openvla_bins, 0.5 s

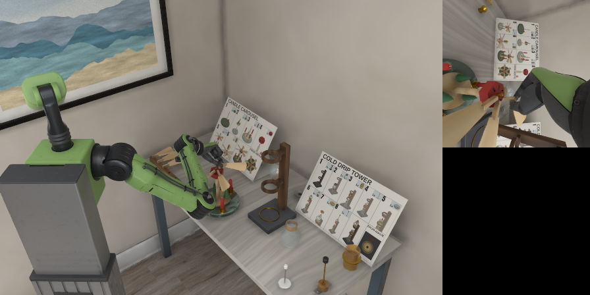R -1 70 1839, 70 68 24, 25 -54 80, 0, tips 15 37 124, 16 55 126, 7 45 63, -10 43 56. Base. Camera 2052, -4 -83 -55

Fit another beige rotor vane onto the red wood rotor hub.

129 130 130 130 126 125 0 128 128 128 128 128 128 128 128 129 128 128 129 128 128 128
